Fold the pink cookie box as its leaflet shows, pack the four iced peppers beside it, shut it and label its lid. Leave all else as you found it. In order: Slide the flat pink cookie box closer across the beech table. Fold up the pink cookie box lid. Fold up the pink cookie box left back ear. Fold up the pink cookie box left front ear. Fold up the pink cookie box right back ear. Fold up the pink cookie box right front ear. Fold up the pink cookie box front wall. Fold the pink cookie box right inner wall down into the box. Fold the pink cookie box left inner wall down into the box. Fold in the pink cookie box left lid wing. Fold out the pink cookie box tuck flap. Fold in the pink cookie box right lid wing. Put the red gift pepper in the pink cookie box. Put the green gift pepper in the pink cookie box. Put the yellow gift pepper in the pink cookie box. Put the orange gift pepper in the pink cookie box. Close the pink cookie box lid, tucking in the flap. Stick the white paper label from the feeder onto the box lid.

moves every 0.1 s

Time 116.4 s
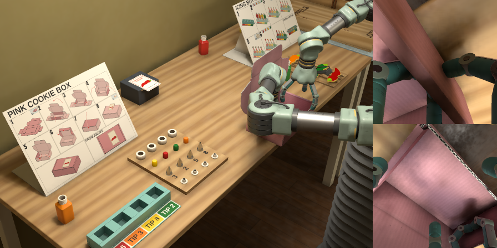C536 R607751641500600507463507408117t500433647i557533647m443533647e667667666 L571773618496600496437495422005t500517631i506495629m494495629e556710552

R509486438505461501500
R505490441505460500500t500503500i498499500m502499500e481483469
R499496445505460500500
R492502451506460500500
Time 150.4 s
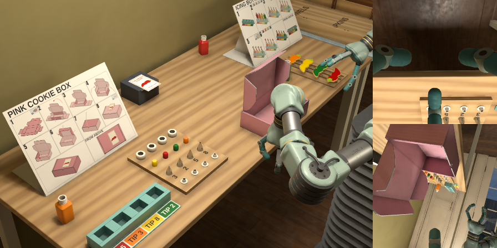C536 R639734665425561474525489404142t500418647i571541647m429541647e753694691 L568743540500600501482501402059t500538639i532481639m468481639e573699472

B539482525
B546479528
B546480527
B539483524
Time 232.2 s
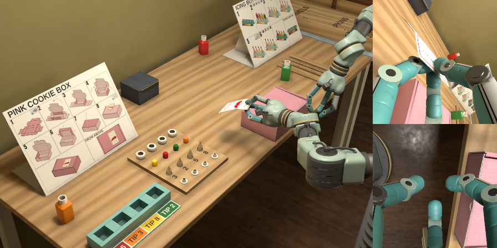C536 R613738603469594485453498588030t500477647i520512647m481511647e676672665 L552730600436519574483402510000t500507647i507495646m494494647e587703487

R468498558492513501500 L542496527500505499500
R468498559492514501500 L542497527500505498500
R469498558493513501500 L542498528499505498500e500499530
R470498556493513501500 L541503532499505498500e501500535
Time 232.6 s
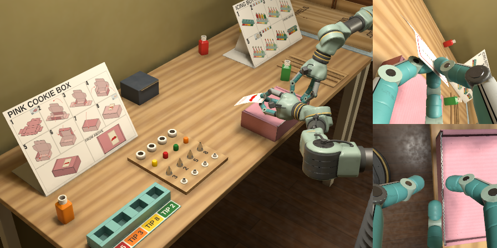C536 R601738623466592482467507594030t500477647i520512647m481511647e681678670 L566730609441520578482402512000t500507647i507495646m494494647e587703496

R472498552493512501500 L542508537499505499500
R473498549493511501500 L541513541499505499500
R474498548494511501500 L541514543499505499500i496503498m503504498
R474498547494511500500 L541514543499505498500
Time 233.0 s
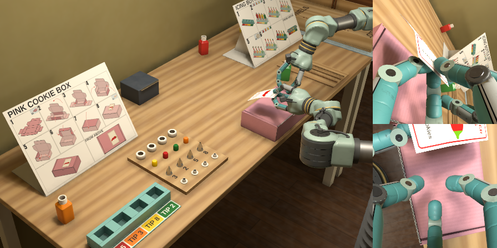C536 R590738642462590478481515597030t500477647i520512647m481511647e682682672 L581734625446522581481403514000t500507647i507495646m494494647e588705510

R474498547494511500500 L541514542499506498500
R473498547494511501500 L541514542499506498500
R475498544494510501500t500499500 L539514540500506499500
R483498531496508501500 L528509528500504499500
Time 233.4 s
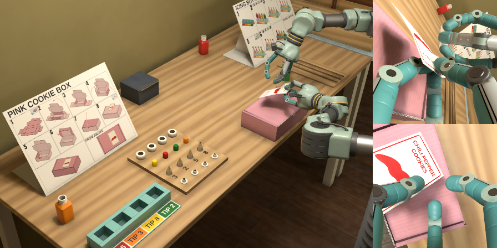C536 R581738658460588476493523597030t500477647i520512647m481511647e677686669 L594739639452524584480403517000t500507647i507495646m493495647e593710525

R491498516 L515505514
hold
hold
hold
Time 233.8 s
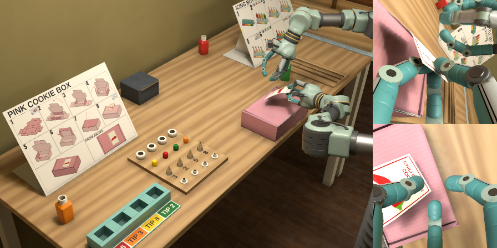C536 R580737660459588477496524597030t500477647i520512647m481511647e675686668 L596740641453524585480403517000t500507647i507495646m493495647e594711529

hold
hold
hold
R501499497 L500498498
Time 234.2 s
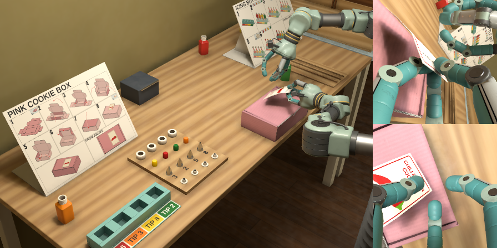C536 R580737661459588477496524597030t500477647i520512647m481511647e675687668 L596740641453524585480403517000t500507647i507495646m493495647e594711529

L499498497
hold
L500498498
hold
hold
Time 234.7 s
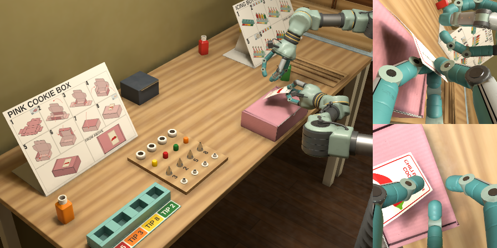C536 R580738660459588477496524597030t500477647i520512647m481511647e675687668 L596740641453524585480403517000t500507647i507495646m493495647e594711529

R498503491 L500500498500505500500
R494508483 L500502497499510500500
R491512476 L498504496499515499500
R491512475 L499504496499515499500
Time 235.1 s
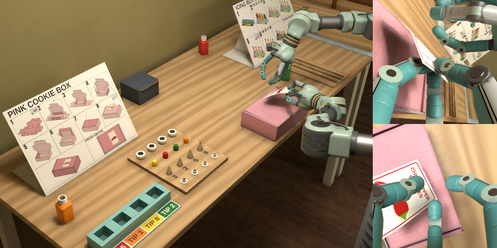C536 R579739657459588477496524597030t500477647i520512647m481511647e673688668 L596741641459525588481404519000t500507647i507495646m493495647e593709526

R494508481 L499503496499511499500
hold
L501499499500503500500
R502499499500499500500
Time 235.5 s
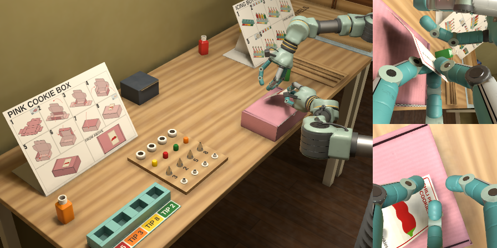C536 R576742652459588477496524597030t500477647i520512647m481511647e672689667 L596742640470526592483404522000t500507647i507495646m493495647e591708522

hold
hold
hold
R501505498 L502510499496499497500e502496507
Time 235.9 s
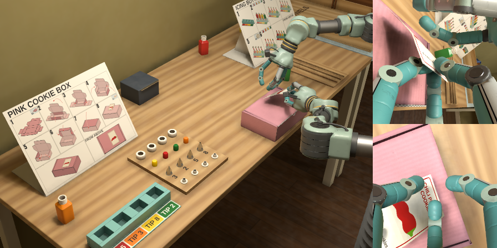C536 R576743652459588476495524597030t500477647i520512647m481511647e672689667 L596742641470526592483404522000t500507647i507495646m493495647e591708522

R501513498 L504520500493499494500e503496510
R501521498 L505527499e503501509
R501524498 L505526497496500497500e502511503
R502524497 L503518496e501511500
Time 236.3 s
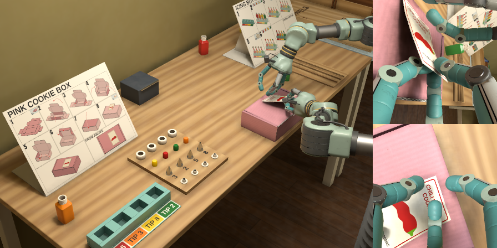C536 R577750652459588476495524597030t500477647i520512647m481511647e672692667 L597751640471533590478407528000t500507647i507495646m493495647e592708525

R503521497 L502508497
R503516497
R502512498
R501508499
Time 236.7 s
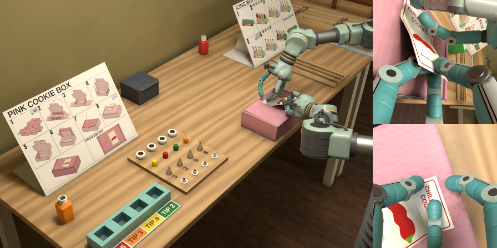C536 R577755652459588476495524597029t500477647i520512647m482511646e672696667 L597753640471534590478407528000t500507647i506494646m493495647e592710524

R501507499
R501506498m497502501
hold
Rm493504503
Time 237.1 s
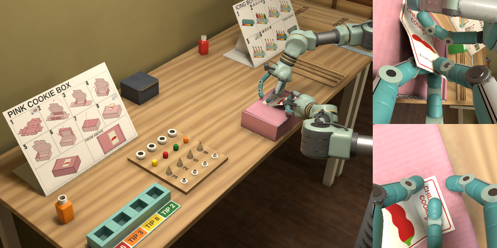C536 R577756652459588477495524597026t500477647i520512647m486508644e672697667 L597753640471534590478407528000t500507647i506494646m493495647e592710525

Rm492505504
Rm491506505
Rm489506505
Rm488507505 L502498499t500498499i499502499m502502499
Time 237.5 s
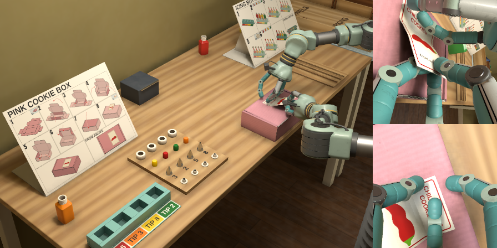C536 R577756652459588477495523597026t500477647i520512647m485509644e672697667 L597753640471534590478407528001t500507647i506494646m493495647e592710525

Rm487507505 L503498500t500501500i500501500m501500500
Rm486508505 L505497502t500502500i501499500m499499500
Rm486509506 L506497503t500503500i502498500m497499500
Rm485509506 L506497502t500503500i503498500m496498500
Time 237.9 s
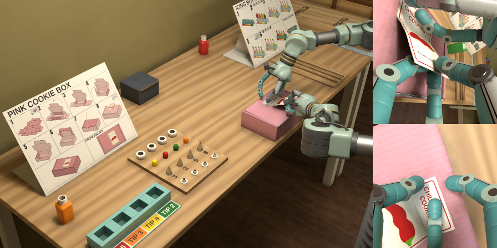C536 R577756651459588477495523597027t500477647i520512647m484509645e672696667 L598752640471534590478407528005t500510648i510493647m492494647e592710525

R501504499m484509506 L506498500t500507499i505497499m494497500
L505499497t500505499i505498499m496498500
Rm483509506 L505499495i504499499m497499500
Rm483510506 L504499493
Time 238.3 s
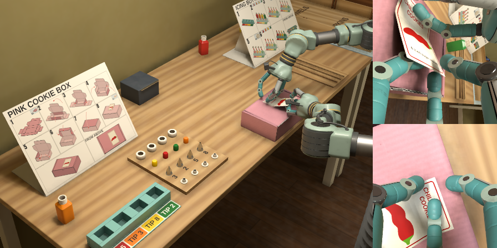C536 R577756651459588476495524597027t500477647i520512647m483509645e672696667 L600752640471534590478407528018t500516647i517489647m487492647e593710526

Rm482511506 L504498493i501501499
L504498493i499502499
Rm482512505 L505498493i497503498
L506498493i495503498
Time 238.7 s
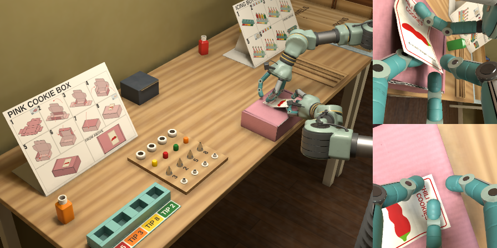C536 R577755651459588476495524597028t500477647i520512647m481509646e672696667 L601752639471534590478407528020t500516647i520490647m487492647e592710524

Rm482513505 L505499493i494503498
Rm482513505 L504499493i495502500
Rm482514505 L504500494
hold
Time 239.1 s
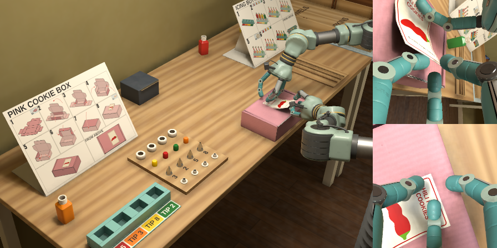C536 R577755651459588477495524597029t500477647i520512647m481510646e672696667 L603752636471534590478407528015t500516647i514492647m487492647e592710523

L502499497i499500500
Rm482514505
hold
Rm481515505
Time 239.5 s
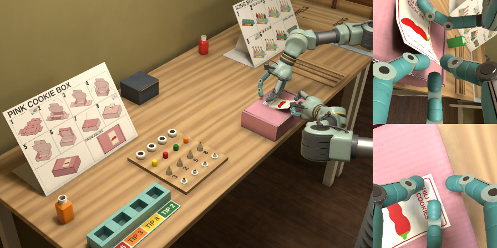C536 R577755651459588476495524597029t500477647i520512647m481510646e672696667 L603752636471534590478407528015t500516647i513492647m487492647e592711523

hold
hold
Rm481515505
hold
Rm481516505 L500500501
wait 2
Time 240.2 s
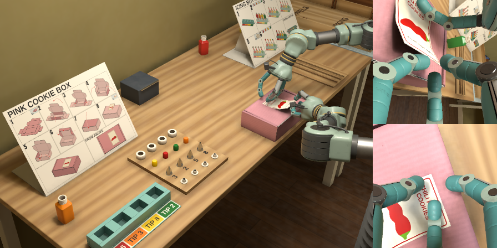C536 R577755651459588476495524597029t500477647i520512647m481510646e672696667 L603752636471534590478407528015t500516647i513492647m487492647e592711523

hold
Rm480516505 L503499497
L506499495
L508499493
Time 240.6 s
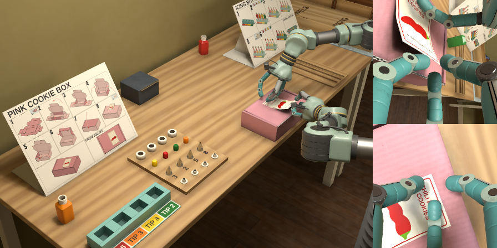C536 R577755651459588476495524597029t500477647i520512647m481511646e672696667 L604752635471534590478407528015t500516647i513492647m487492647e592711523

Rm480517505 L508499494
L506499495
hold
L501499499
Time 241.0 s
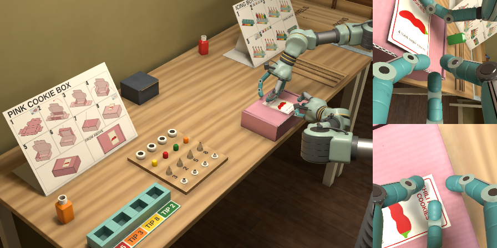C536 R577755651459588476495524597029t500477647i520512647m481511646e672696667 L606752634471534590478407528015t500516647i513492647m487492647e592712522

hold
hold
R502505500 L507496495t500503500i503498500m497499500
R502502499 L513494489
R502499498m479517504 L519492484t500503500
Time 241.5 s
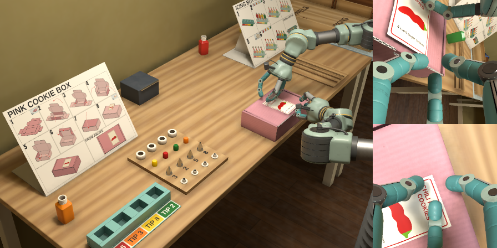C536 R577755651459588476495524597031t500477647i520512647m480513647e672696667 L608751632471534590478407528020t500518647i515491646m485491647e591711521

R503497497m480516504 L520492483
R508498493 L520492483
R514501489m484511503 L519493484
R519503486m486508503 L519493484
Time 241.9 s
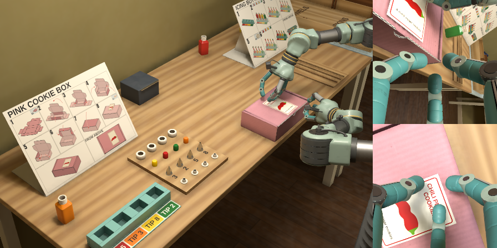C536 R578753649458588477495523597036t500477647i520512647m476521648e673695668 L614749627471534590478407528021t500519647i516491647m484491647e591712520

R521504483m488506503 L519493484
R521504483m489503503 L519493484
R521504482m490501502e510496506 L518494485
R520505483m490498502e508497505 L515494487
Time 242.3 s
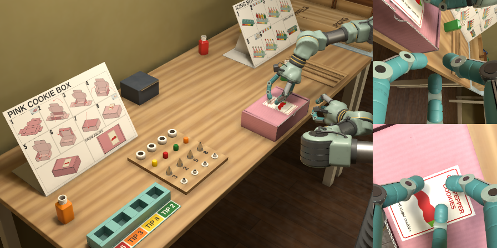C536 R585754644458588477495523597035t500477647i520512647m478523648e678693671 L620747622471534590478407528021t500519647i516491647m484491647e591713519

R519505482m490496502e509499505 L511494490
R519504483m491495502 L509494491
R518504484m492495502 L509494492
R518503484m492494501 L509494492
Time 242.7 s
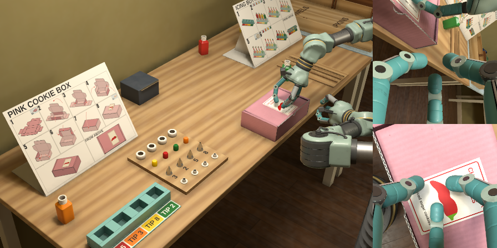C536 R590754640458588477495523597033t500477647i520512647m477517648e681692673 L623746619471534590478407528021t500519647i516491647m484491647e591713519

R517503485m493494501 L508494493
R513502488m493495501 L506496494
Rm495497501
Rm496499501
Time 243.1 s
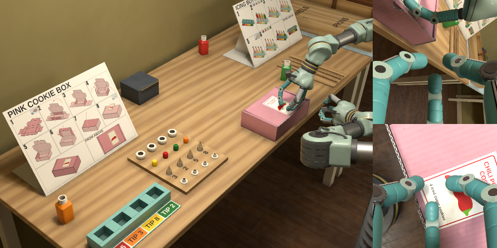C536 R594755636459588477495523597032t500477647i520512647m476509648e684692674 L625745618471534590478407528021t500519647i516491647m484491647e591713519

Rm497500501
Rm498500501
hold
Rm499501500
hold
Rm500502500 L501498498
Rm500502500
Rm501503500
Rm501503500
Rm502503500
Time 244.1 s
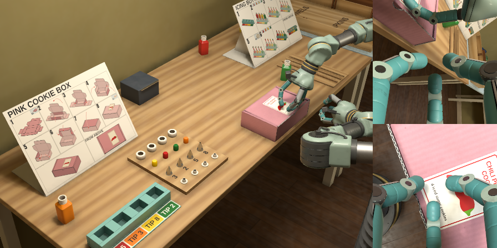C536 R594755636459588476495524597031t500477647i520512647m478511647e684692674 L625745618471534590478407528021t500519647i516491647m484491647e591713519

hold
hold
R501489499
R501480500t500495500i504502500m497503500
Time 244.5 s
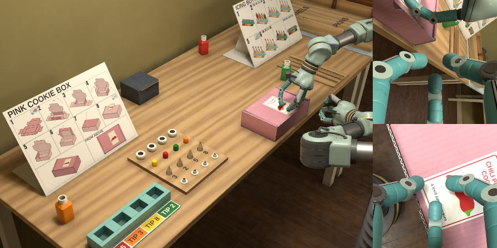C536 R594755636459588476495524597030t500477647i520512647m480513647e684692674 L625745618471534590478407528021t500519647i516491647m484491647e591713519

R505472505t500487500i511506500m489506500
R511469511t500486500i512507500m488506500
R517468520
R522467526
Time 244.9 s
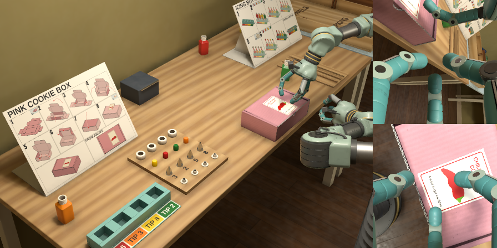C536 R597746639459588476495524597056t500464647i530518647m469518647e688688676 L625745617471534590478407528021t500519647i516491647m484491647e591713519

R524467530
R524469528
R517477520
hold
